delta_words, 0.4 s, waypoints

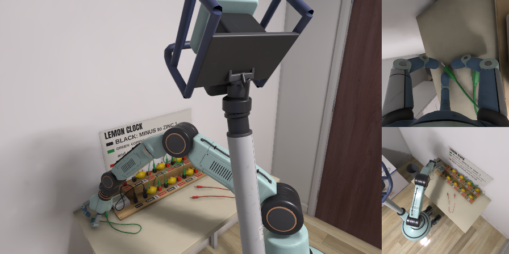R -459 691 789, -53 84 8, 83 54 -12, 26, tips 0 -22 132, 19 10 132, -18 10 132. Base. Camera 697, -1 34 94, 100 4 0

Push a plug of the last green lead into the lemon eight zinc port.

R right 6 down 4 near 1 tipnear 1 cw 5 open 2t500500500i500504502m500503502 B500500500
